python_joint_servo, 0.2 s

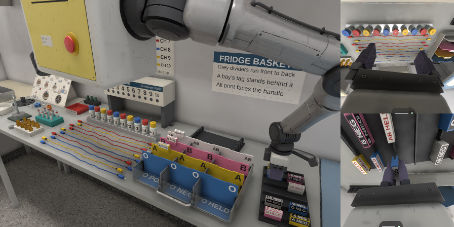R joints 63 59 -119 89 69 -39 -60, 387 -430 68, 0 0 -100, -97 -23 0, 12. L joints 10 56 -14 122 61 -102 32, 393 369 310, 6 -6 -100, -6 -100 5, 94. Torso joints 606. Base. Camera -354 -528 609, 72 56 -41, 61 -79 -1
right.servo_j([1.095, 1.032, -2.079, 1.548, 1.208, -0.675, -1.044])
right.gripper.move(0.012)
left.servo_j([0.180, 0.970, -0.237, 2.134, 1.063, -1.777, 0.558])
left.gripper.move(0.094)
torso.move(0.606)
base.move(0.000, 0.000, 0.000)

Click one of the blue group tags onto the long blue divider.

right.servo_j([1.163, 1.109, -2.060, 1.741, 1.130, -0.789, -0.934])
right.gripper.move(0.000)
left.servo_j([0.179, 0.971, -0.236, 2.134, 1.064, -1.777, 0.558])
